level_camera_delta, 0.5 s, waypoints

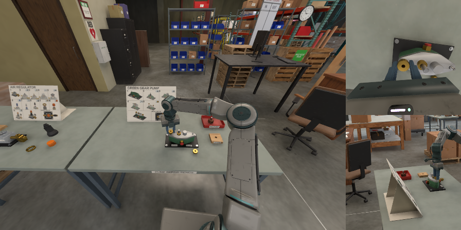R -14 555 554, 2 100 2, 98 -3 21, 31. Camera 650, 0 60 80, 100 0 0

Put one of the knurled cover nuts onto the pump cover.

R501504500500500500492
